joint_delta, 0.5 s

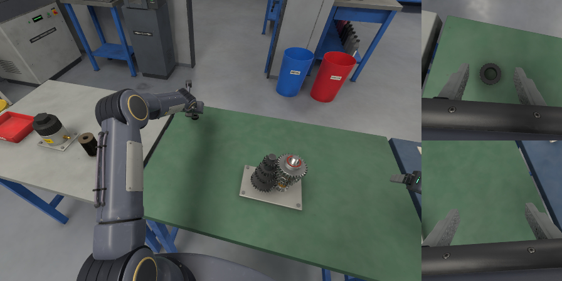R joints -62 12 -99 115 28 22 134, 441 -433 218, 60 -16 -79, -25 -97 0, 90. L joints 11 59 7 61 125 -23 35, 758 293 57, 64 8 -77, 12 -99 -1, 61. Torso joints 540. Base. Camera 48 20 701, 64 17 -75, 26 -97 0

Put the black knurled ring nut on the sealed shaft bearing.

R499500499500500500500500 L509556496456490518503489 B500500500
